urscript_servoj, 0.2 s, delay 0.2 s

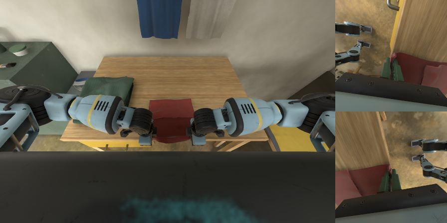R joints 92 36 -104 123 59 -78 2, 349 -126 805, 6 0 -100, -100 0 -6, 5. L joints 95 29 -107 120 61 -77 7, 348 91 803, 6 0 -100, 100 0 6, 6. Torso joints 451. Base. Head 0 57. Camera 157 0 1352, 54 0 -84, 0 -100 0
servoj([1.6135, 0.6316, -1.8187, 2.1478, 1.0337, -1.3630, 0.0408]) # right
rq_move(243) # right
servoj([1.6601, 0.5024, -1.8671, 2.0876, 1.0730, -1.3433, 0.1188]) # left
rq_move(241) # left
set_torso([0.451])
set_base([0.000, 0.000, 0.0000])
set_head([0.0007, 1.0012])

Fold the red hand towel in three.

servoj([1.5870, 0.6355, -1.8645, 2.2879, 0.9571, -1.4101, 0.1809]) # right
rq_move(255) # right
servoj([1.6250, 0.4945, -1.8949, 2.2189, 1.0002, -1.4074, 0.2599]) # left
rq_move(238) # left
